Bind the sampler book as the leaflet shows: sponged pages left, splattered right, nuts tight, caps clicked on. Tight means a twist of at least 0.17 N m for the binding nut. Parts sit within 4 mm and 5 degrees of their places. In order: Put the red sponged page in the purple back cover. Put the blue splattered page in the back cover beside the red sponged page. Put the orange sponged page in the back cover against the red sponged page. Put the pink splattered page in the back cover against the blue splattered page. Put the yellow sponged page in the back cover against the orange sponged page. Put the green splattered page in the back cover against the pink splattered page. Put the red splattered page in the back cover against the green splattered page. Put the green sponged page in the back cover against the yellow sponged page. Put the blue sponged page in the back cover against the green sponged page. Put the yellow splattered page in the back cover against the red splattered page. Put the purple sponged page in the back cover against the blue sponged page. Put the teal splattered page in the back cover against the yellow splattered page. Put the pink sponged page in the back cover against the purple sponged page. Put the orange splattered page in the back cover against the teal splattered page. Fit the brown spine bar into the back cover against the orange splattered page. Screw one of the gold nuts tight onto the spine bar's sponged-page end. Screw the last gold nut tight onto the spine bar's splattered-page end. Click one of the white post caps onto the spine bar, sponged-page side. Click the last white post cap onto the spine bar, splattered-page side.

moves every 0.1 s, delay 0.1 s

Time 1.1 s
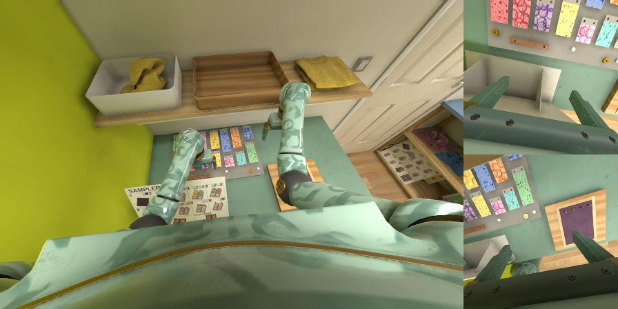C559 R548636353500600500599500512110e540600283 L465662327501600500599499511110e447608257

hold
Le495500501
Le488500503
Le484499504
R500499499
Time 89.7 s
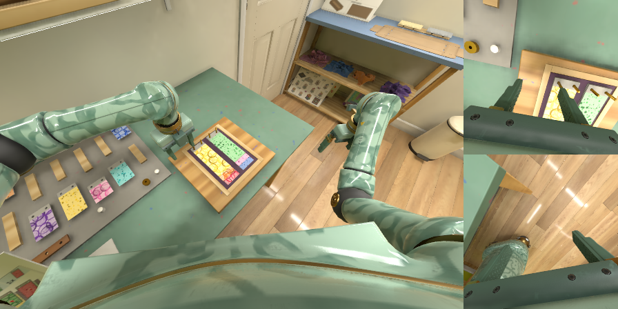C559 R602633336499600500599501511110e577604273 L455614320501600501570499571065e391559283

L453505473
L453505473
L454505473
L454504474
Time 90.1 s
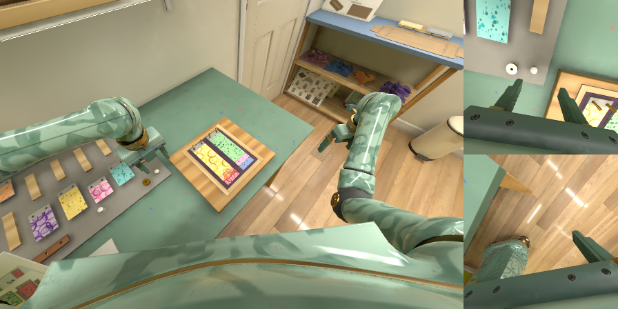C559 R602633336499600500599501511110e577604273 L435616308501600501570499571065e375557266

L453504474499500501500
L453503474
L454503473
L455503473
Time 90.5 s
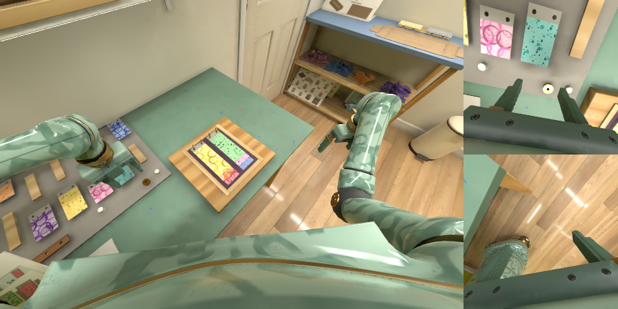C559 R602633336499600500599501511110e577604273 L414618297500600500570500571065e365551245

L454502473
L453502474
L454502474
L455502474
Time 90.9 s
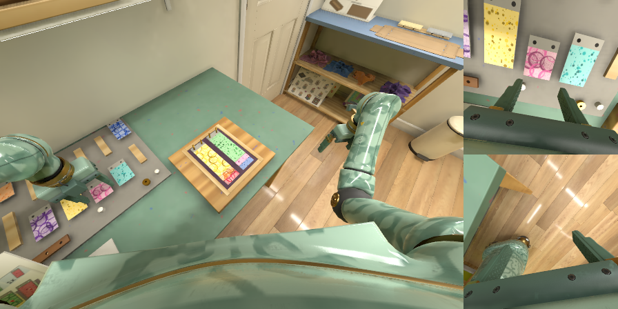C559 R602633336499600500599501511110e577604273 L394620286500600500570500571065e361540226

L454502474
L454502474
L454502473
L454501474
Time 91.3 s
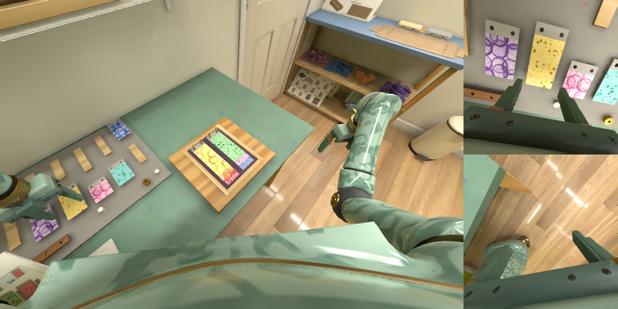C559 R602633336499600500599501511110e577604273 L374621275500600500570500571065e362530212

L454502474
L454502473
L454502474e504496487
L454502474
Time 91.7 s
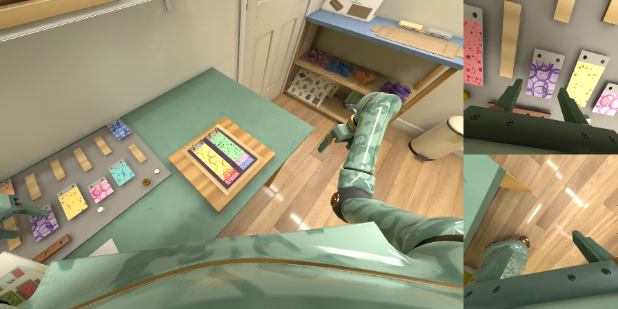C559 R602633336499600500599501511110e577604273 L353622263500600500570500571065e364524205

L454502474
L457502475
L460501477
L468501481
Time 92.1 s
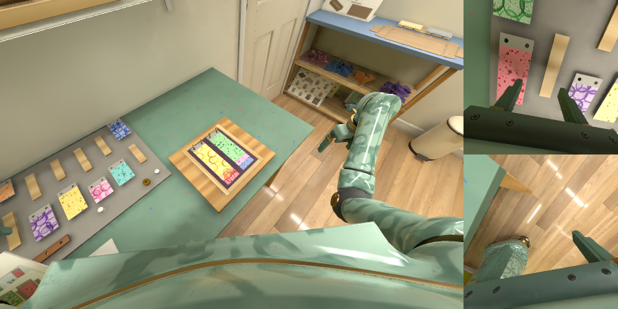C559 R602633336499600500599501511110e577604273 L333623252500600500570500571065e365524203

L479501487
L489500494
L496500498
hold
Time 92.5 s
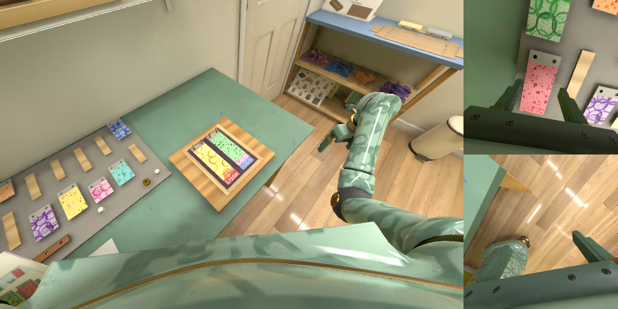C559 R602633336499600500599501511110e577604273 L323624247500600500570500571065e364526204

hold
hold
L499502500
L498506500
L498509500
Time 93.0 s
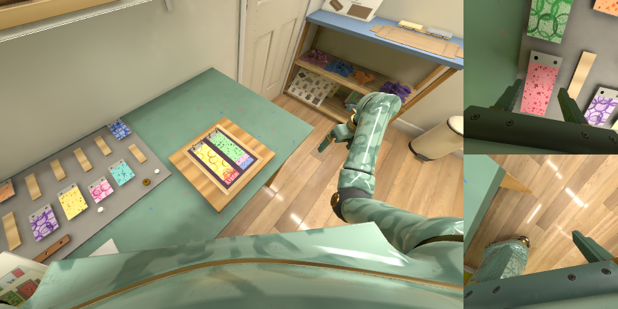C559 R602633336500600500599500511110e577604273 L323624247500600500570500571065e364526204

L499509500
L500508500
L499507500
L499506500
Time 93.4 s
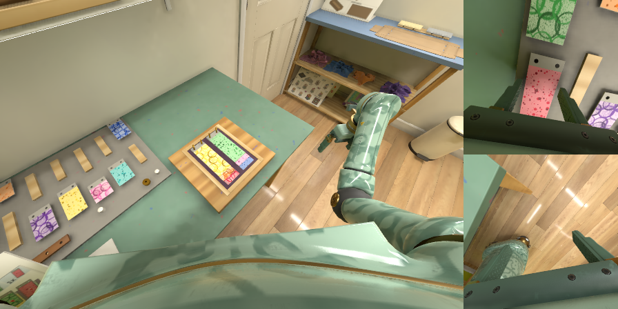C559 R602633336499600500599500511110e577604273 L322628247500600500570500571065e363528206

L500506500
hold
hold
hold
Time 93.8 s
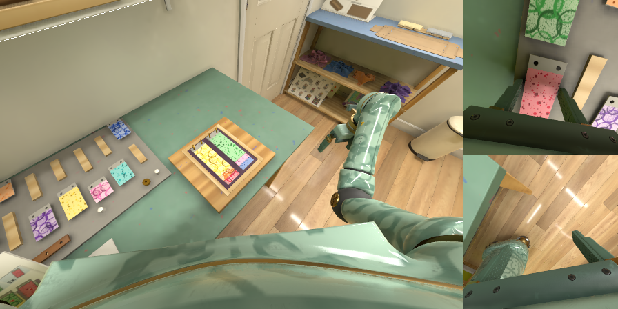C559 R602633336500600500599500511110e577604273 L322631247500600500570500571065e363530207

L500500500500500500460
L500500500500500500460
L501499500500500500460
L501499499500500500490
L500496499500500500490
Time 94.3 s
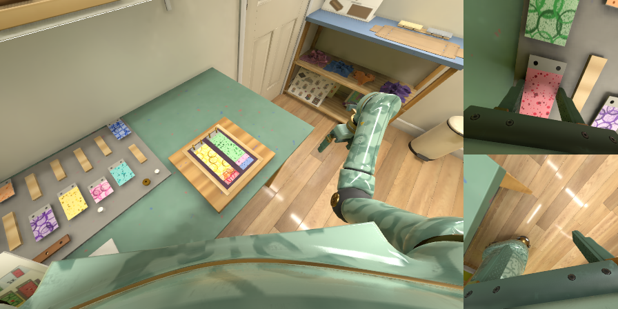C559 R602633336500600500599500511110e577604273 L322630247500600500570500571057e363529207

L500490500500500500490
L503483504
L508478511
L516479521e502495495
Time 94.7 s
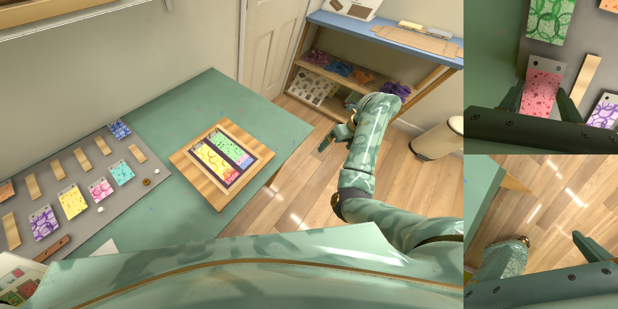C559 R602633336500600500599500511110e577604273 L322626247500600500570500571057e363527205

L525487534e499502503
L530493541e497506509
L533495543
L535494543
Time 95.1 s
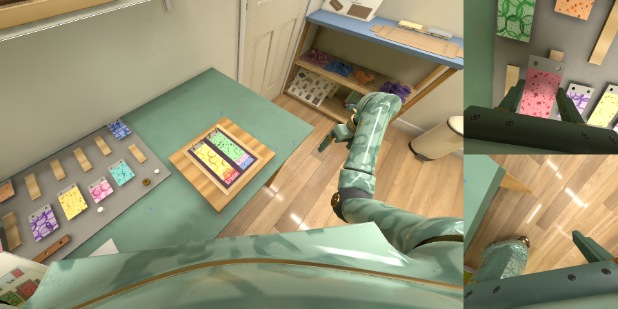C559 R602633336500600500599500512110e577604273 L332620260500600500570500571057e363527206

L536495542
L536495542
L537495541
L538494539
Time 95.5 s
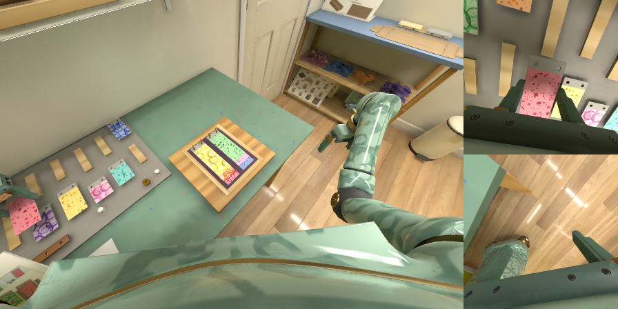C559 R602633336500600500599500511110e577604273 L348618279500600500570500571057e361532214

L540494538
L541495537
L542495536
L544496534
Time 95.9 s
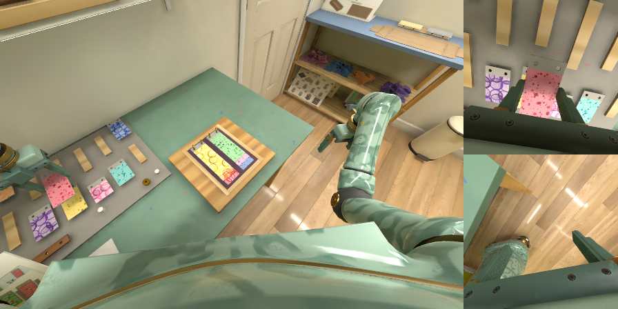C559 R602633336500600500599500511110e577604273 L363615294500600500570500571057e360540226

L545497533
L546498531e509514539
L547498529
L547498527
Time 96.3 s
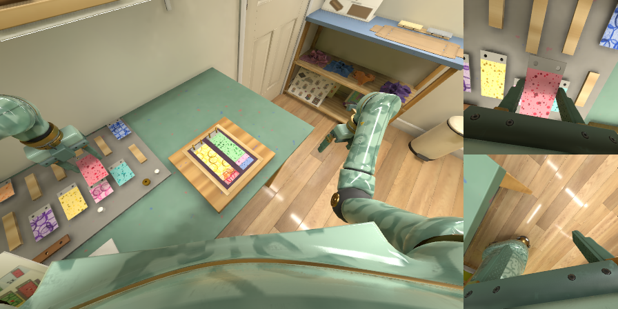C559 R602633336500600500599500511110e577604273 L385614311500600500570501571057e363548242

L548500525
L550500524
L551500523
L552500521
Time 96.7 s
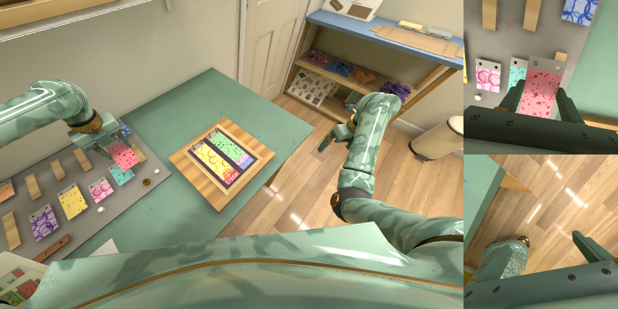C559 R602633336500600500599500511110e577604273 L406614322500600500570501571057e370553259

L552499519
L552499517
L553499515501500499500
L554500513
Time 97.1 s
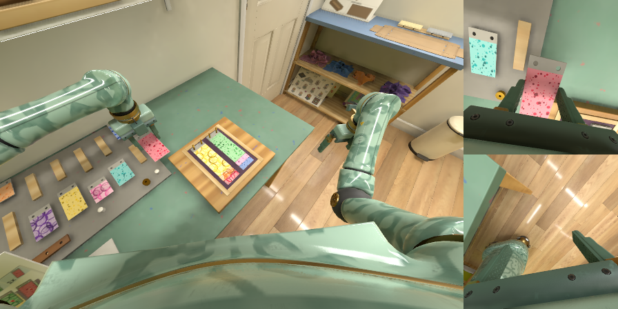C559 R602633336500600500599500511110e577604273 L429614331500600499570501571057e382556276

L554500511
L554500510
L554500509
L555501508
